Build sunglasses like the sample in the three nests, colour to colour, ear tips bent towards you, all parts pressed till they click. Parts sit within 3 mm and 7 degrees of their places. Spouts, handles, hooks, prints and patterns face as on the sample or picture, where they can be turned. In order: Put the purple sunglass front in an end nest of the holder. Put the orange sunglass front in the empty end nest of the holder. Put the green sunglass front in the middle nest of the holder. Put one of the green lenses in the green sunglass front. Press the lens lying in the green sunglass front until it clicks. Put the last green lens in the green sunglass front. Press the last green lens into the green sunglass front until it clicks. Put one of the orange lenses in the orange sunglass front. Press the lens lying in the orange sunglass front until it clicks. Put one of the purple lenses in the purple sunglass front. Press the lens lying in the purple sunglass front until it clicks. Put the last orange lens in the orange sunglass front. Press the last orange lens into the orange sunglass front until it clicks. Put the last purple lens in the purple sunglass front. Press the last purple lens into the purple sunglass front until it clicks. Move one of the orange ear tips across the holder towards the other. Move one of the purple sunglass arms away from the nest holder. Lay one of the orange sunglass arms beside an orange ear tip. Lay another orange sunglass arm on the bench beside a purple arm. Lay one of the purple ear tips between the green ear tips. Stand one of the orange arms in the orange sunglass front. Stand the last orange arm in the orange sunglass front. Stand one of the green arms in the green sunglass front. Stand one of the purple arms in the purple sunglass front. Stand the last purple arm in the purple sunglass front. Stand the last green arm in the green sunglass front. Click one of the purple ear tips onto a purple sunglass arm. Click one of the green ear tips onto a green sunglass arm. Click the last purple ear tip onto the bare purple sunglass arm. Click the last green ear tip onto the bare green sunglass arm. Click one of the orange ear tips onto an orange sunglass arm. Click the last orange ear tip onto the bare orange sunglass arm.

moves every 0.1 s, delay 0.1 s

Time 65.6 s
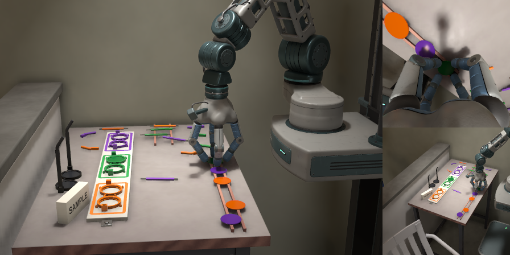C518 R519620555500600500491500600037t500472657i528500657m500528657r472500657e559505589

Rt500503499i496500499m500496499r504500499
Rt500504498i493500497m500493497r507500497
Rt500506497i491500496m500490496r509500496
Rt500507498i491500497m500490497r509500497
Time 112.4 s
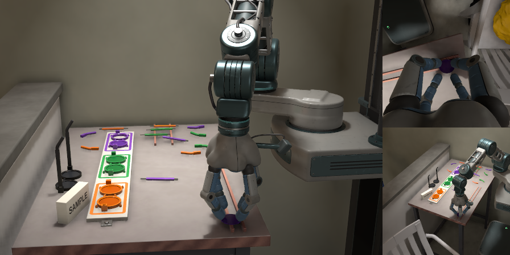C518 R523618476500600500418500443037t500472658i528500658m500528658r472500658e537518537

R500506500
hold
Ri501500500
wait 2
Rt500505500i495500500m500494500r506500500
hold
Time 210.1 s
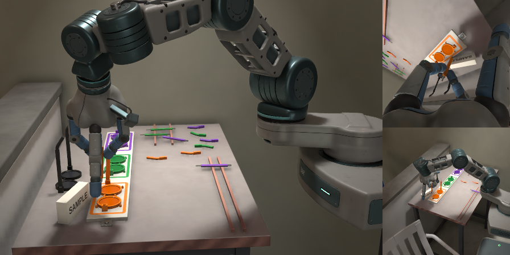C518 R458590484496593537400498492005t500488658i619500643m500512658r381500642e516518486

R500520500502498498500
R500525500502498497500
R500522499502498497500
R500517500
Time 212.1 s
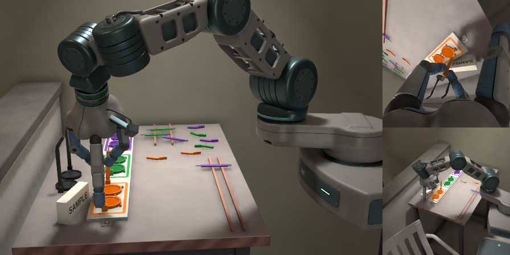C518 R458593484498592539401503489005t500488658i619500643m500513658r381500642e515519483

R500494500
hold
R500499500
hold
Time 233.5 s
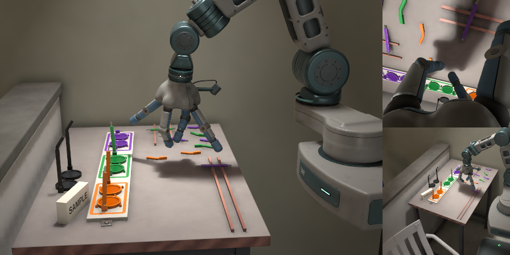C518 R496608549490599506464502407018t500482658i624500638m500519657r376500638e561500551

R538508493497472493500
R528506495499479494500
R519504497499487496500
R510502498500493497500
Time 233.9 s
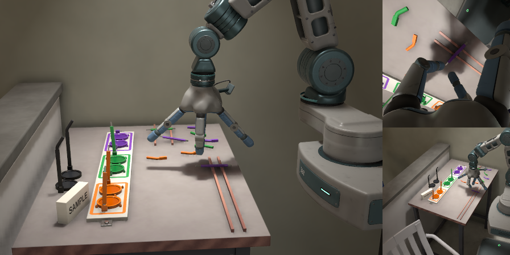C518 R510611546498600500498500400018t500482658i624500638m500519657r376500638e567499552

R505501499500497499500
R502500500500499499500
hold
hold
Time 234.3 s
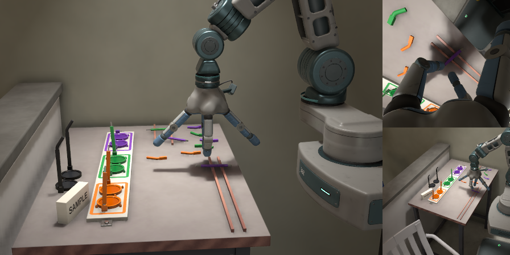C518 R513611546500600500503500400018t500482658i624500638m500519657r376500638e567499552

hold
hold
R500510500e497505501
R500519499
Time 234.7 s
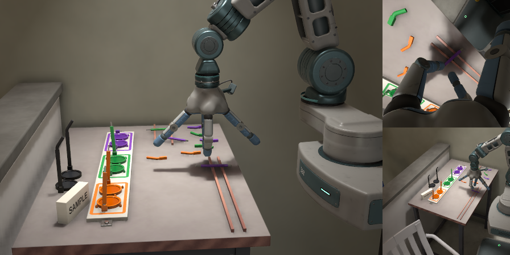C518 R512612546500600500503500400018t500482658i624500638m500519657r376500638e566499552

R501521500
R500517500500499500500
R500514500
R501511500
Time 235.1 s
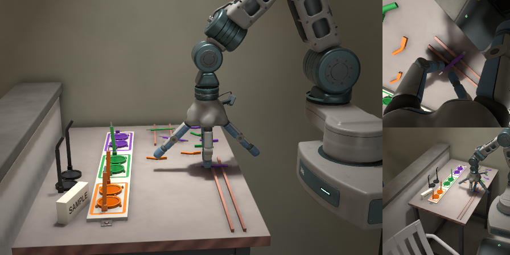C518 R513620546501600500504500400018t500482658i624500638m500519657r376500638e561502551

R500507500
hold
hold
Rt500505500m500496500
hold
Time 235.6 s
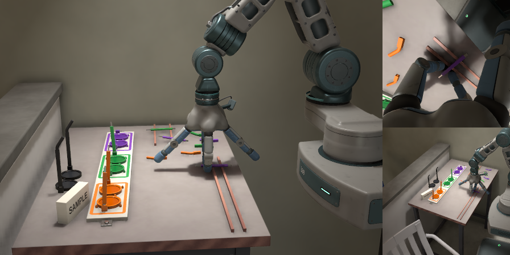C518 R513622546500600500504500400018t500482657i624500638m500519657r376500638e560502551

Rt500505500m500496500
Rt500505500m500495500
Rt500505500
Rt500505500m500495500
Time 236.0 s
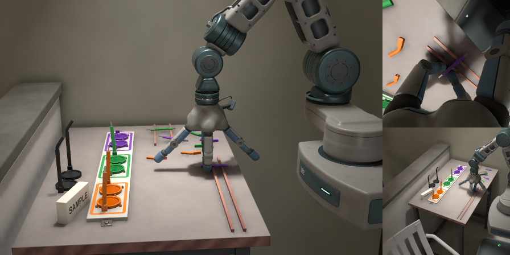C518 R513622546500600500504500400007t500488658i624500638m500514657r376500638e560502551

Rt500502498m500497498
Rt500501498i498500502r502500502
Ri497500503r503500503
hold
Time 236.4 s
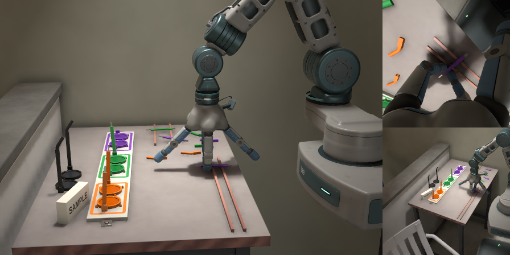C518 R513622546500600500504500400006t500489657i623500639m500514657r377500639e560502551

hold
R500491500i498500501r502500502
R497484500500500501500
R486485503500499504500
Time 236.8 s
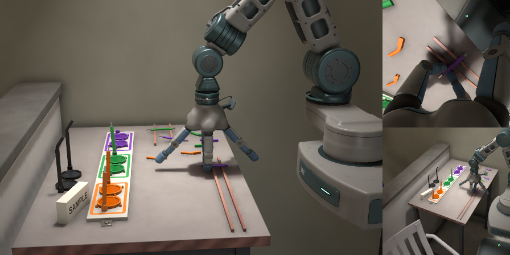C518 R513619546500600500504500400006t500489657i620500642m500514657r380500641e562501551

R475491506500498507500i496500503
R468495508499497509500
R468499507499497509500i498500502
R478507505500498507500
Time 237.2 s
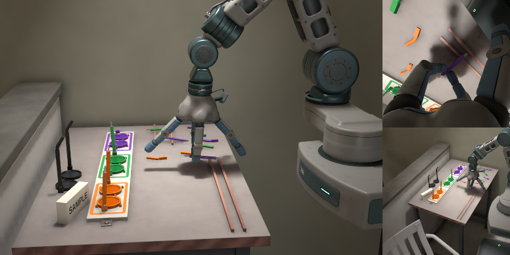C518 R502616548490600499507500400006t500489657i616500644m500514657r380500642e560502553

R490514502500499504500
R500514501
R504511501
R506506500
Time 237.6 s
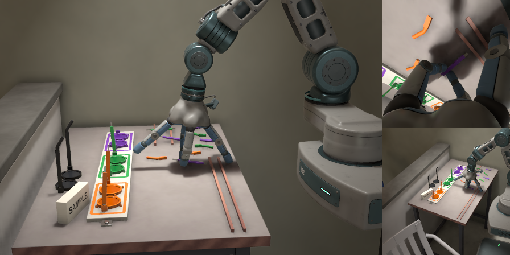C518 R498621549486599499509500400006t500489657i617500644m500514657r380500642e557504553

R506501500
R505495501500500498500
R503490501500500495500
R503487500501500494500
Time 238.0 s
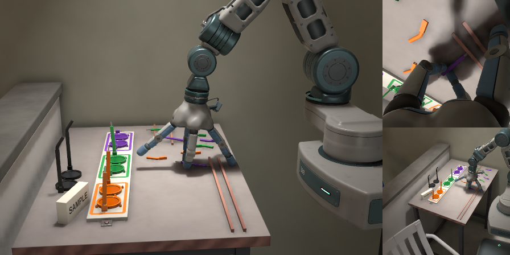C518 R500620550487599499509500400006t500489657i617500644m500514657r380500642e558503553

R504487500501500494500
R505488500500500495500
R506489500500500494500
R507490501501500494500
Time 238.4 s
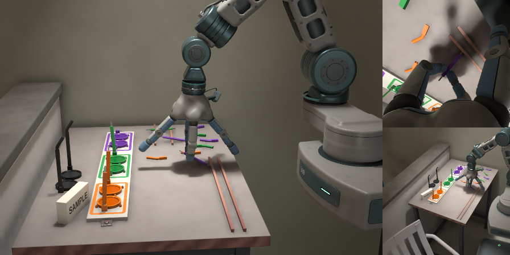C518 R502615550495600499509500400006t500489657i617500644m500514657r380500642e559502553

R507491501501500494500
R509492501500500494500
R510492500500500494500
R511493501501500494500
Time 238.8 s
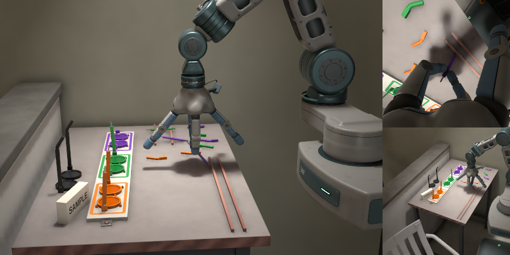C518 R506611550504600500509500400006t500489657i617500644m500514657r380500642e560501553

R511494501501500494500
R511496501501500494500
R511496501500500495500
R506494500500500497500
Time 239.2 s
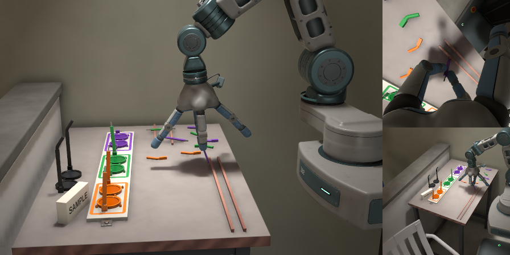C518 R511609550512599501509500400006t500489657i617500644m500514657r380500642e560500552

R501490500
R497486499
R496485499
R497490500
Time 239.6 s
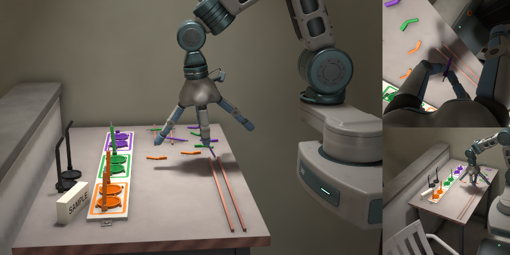C518 R511604550514599501509500400006t500489657i617500644m500514657r380500642e562499552

hold
R499499500
hold
hold
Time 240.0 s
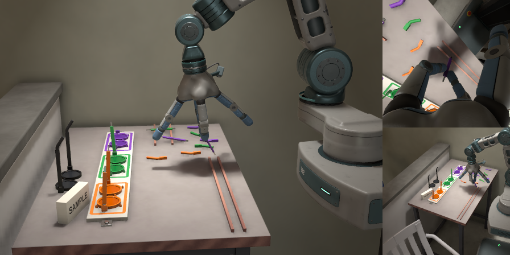C518 R511602550514599501509500400006t500489657i617500644m500514657r380500642e563499552

hold
R494500506500504501500
R487499513500510503500
R478498522500517505500
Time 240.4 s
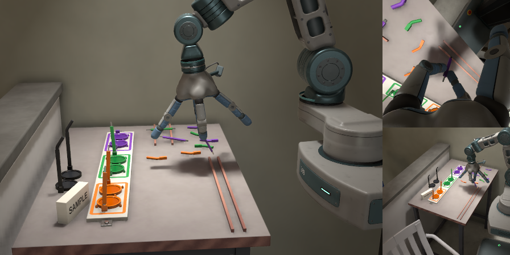C518 R508602553512599500502500400006t500489657i617500644m500514657r380500642e562500553

R470497528501522507500
R464498533502526508500e488508511
R461497536502528509500
R461497538503529509500
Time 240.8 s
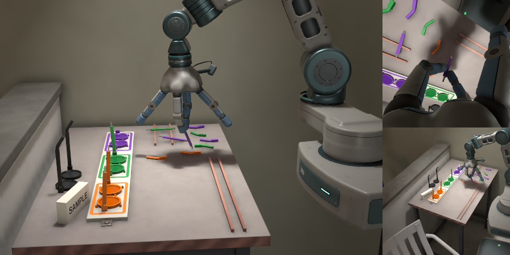C518 R494601566502600500467500406006t500489657i617500644m500514657r380500642e556503558

R460497537505529509500
R459497535506529509500
R459496536507529508500
R459497536507529507500
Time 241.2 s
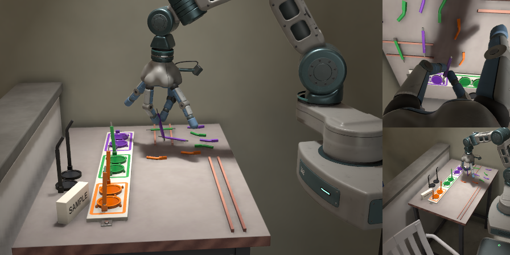C518 R477600582492599508431500427006t500489657i617500644m500514657r380500642e547506560

R458498535508529506500
R458497535509529506500
R458497535510529505500
R460497533510528504500
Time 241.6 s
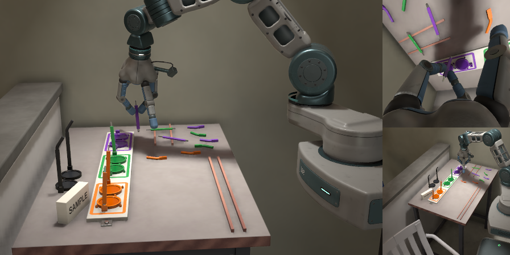C518 R460599597491597523408500462006t500489657i617500644m500514657r380500642e530514560

R463498529509525502500
R473499521507518501500
R482499512505512501500
R491499506504506501500
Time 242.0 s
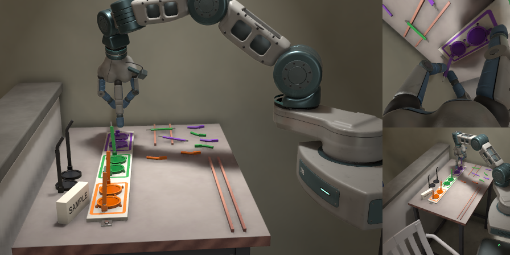C518 R448598607497594533401501489006t500489657i617500644m500514657r380500642e512525557

R495499503502503500500
R498500501501501500500
R499500500
R500500500501500500500
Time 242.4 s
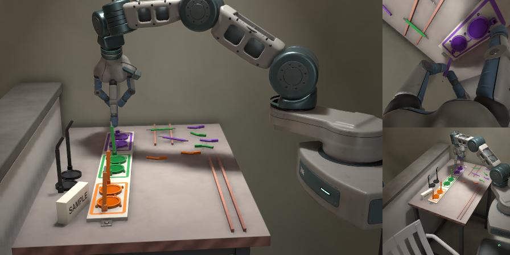C518 R447598608498594535400500492006t500489657i617500644m500514657r380500642e510527556

hold
hold
hold
R501505500501500500500
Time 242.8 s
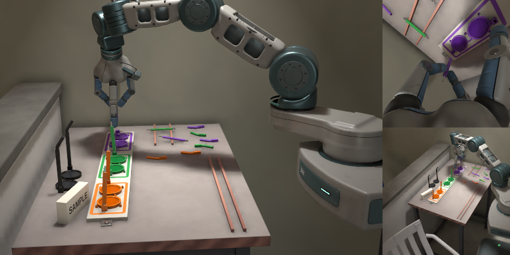C518 R447598608498594535400501492006t500489657i617500644m500514657r380500642e510527556

R501511499502500500500
R500512500
R500509500
R500507500
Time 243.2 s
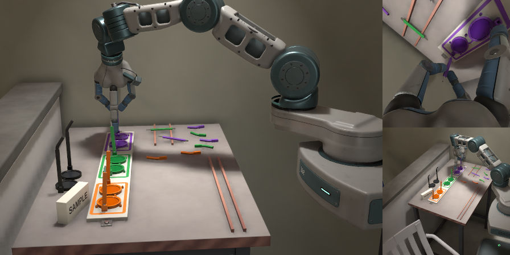C518 R447602608498593537400501492006t500489657i617500644m500514657r380500642e510528556

R500506499e500507503
R500505500e500506503
R500505500
hold
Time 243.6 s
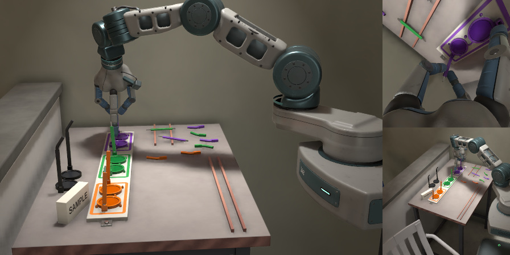C518 R447604608498593537400501492006t500489657i617500644m500514657r380500642e510530557

hold
hold
Rt500501500i499500501
Ri499500500m500499500
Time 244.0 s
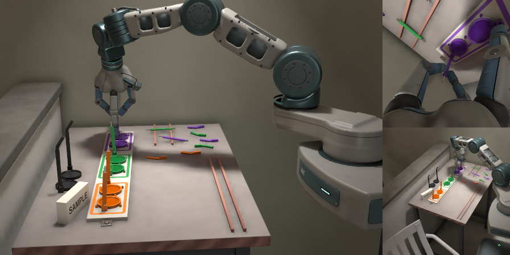C518 R447605608498593537400501492006t500489657i617500644m500514657r380500642e510530557

Rt500499500i500500499m500501500
Rt500497500i501500500m500504500
Rt500495500m500505500
Rt500495500i501500500m500504500
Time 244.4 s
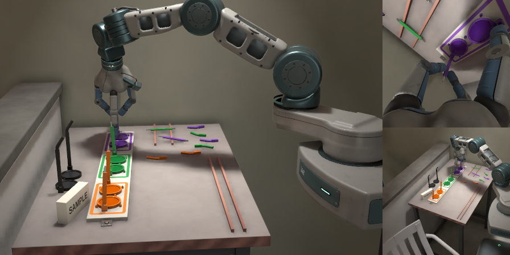C518 R447605608498593537400501492012t500486657i617500644m500517657r380500642e510530557

Rt500496500i503500497m500502500r498500498
Ri505500496r497500497
Ri505500495r496500497
Rt500499500i504500496r497500497
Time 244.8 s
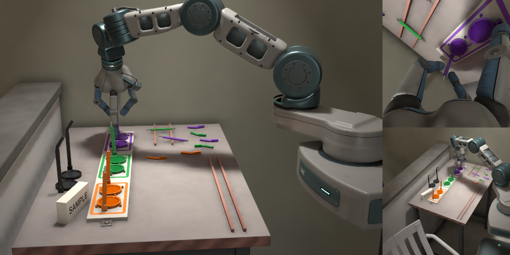C518 R447605608498593537400501492017t500482657i621500640m500519657r378500640e510530557

R500499499
R501494495
R501489490i501500499
R501487489
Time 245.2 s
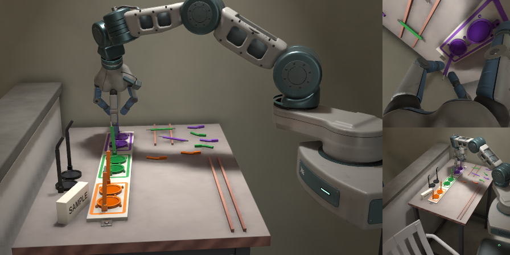C518 R447602606497593537400500492018t500481657i623500639m500519657r377500639e511528556

R501488490
R501492493
R501495496
hold
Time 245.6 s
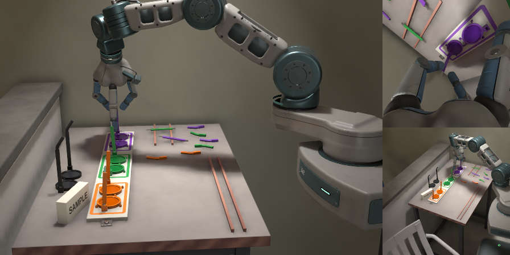C518 R448599603497593537400500492018t500481657i624500638m500519657r376500639e512526554

R500500500
hold
hold
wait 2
R506500501499494499500
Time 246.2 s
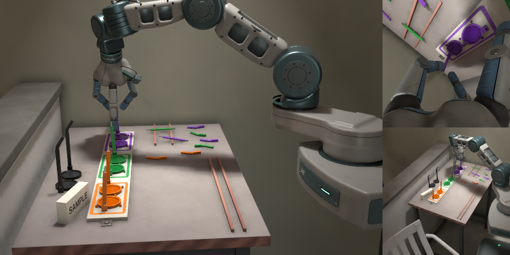C518 R448599603498593537400501492018t500481657i624500638m500519657r376500639e511526554

R514500502497488499500
R524499504495480499500
R530499504493474499500
R533499503493470498500
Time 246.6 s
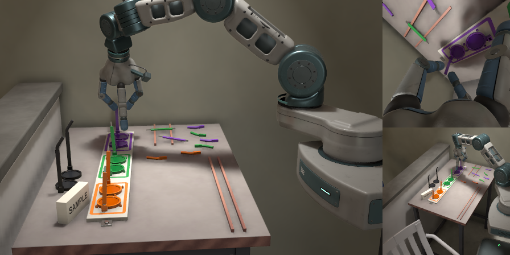C518 R454599604492594532404502471018t500481657i624500638m500519657r376500639e525518560

R534499504492468497500
R534499504492468496500
R535499505493468495500
R534500504494468494500
